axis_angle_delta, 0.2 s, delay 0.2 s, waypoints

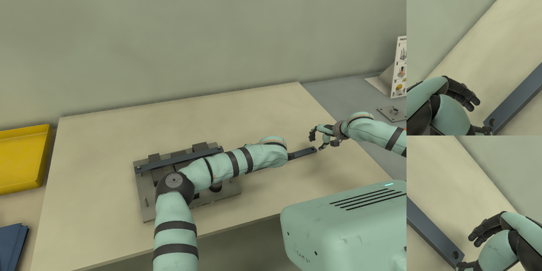R 574 -392 906, 0 0 -100, 100 8 0, 35, tips 13 15 104, 18 63 105, 3 63 105. L 553 -100 906, 0 0 -100, -100 -8 0, 35, tips 13 -15 104, 18 -63 105, 3 -64 105. Base. Camera 106 216 1583, 66 -21 -72, -27 -96 3

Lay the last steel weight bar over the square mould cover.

right position: 0.1 0.5 -2.0; gripper: 3.5; thumb: 0.0 0.0 0.0; index: 0.0 -0.1 0.0; middle: 0.0 -0.1 0.0
left position: -0.1 -0.5 -2.0; rotation: -0.01 0.91 -0.41 0.3; gripper: 3.5; thumb: 0.0 0.0 0.0; index: 0.0 0.1 0.0; middle: 0.0 0.0 0.0
base: 0.0 0.0 0.0
